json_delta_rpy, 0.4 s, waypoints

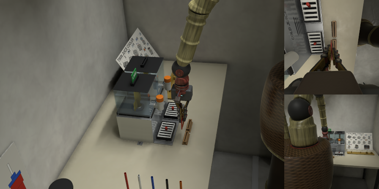R 438 329 126, 0 0 -100, -78 -63 0, 3. Base. Camera -530 1111 1164, 70 -41 -58, -57 -82 -10

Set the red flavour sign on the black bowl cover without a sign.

{"arm": {"position": {"x": 77.9, "y": -12.3, "z": 115.0}, "rotation": {"roll": -0.3, "pitch": 0.2, "yaw": 0.0}, "grip": 0.00}, "base": {"forward": -0.1, "left": -0.1, "turn_left": 0.0}}
